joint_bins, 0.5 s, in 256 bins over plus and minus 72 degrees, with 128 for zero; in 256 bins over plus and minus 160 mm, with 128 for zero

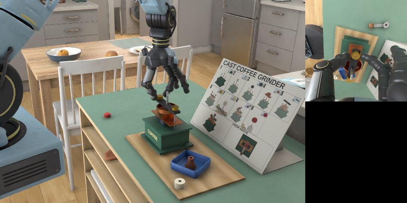R joints -12 39 8 101 -8 41 27, 702 206 970, 0 0 -100, 100 -4 0, 30, tips 0 -28 175, 30 102 173, 0 25 177, -30 102 173. Torso joints 565. Camera -69 -703 1445, 58 71 -39, 78 -63 0

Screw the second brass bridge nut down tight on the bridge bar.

130 128 130 129 125 127 119 26 128 134 128 128 138 120 128 122 129 128 137 121 128
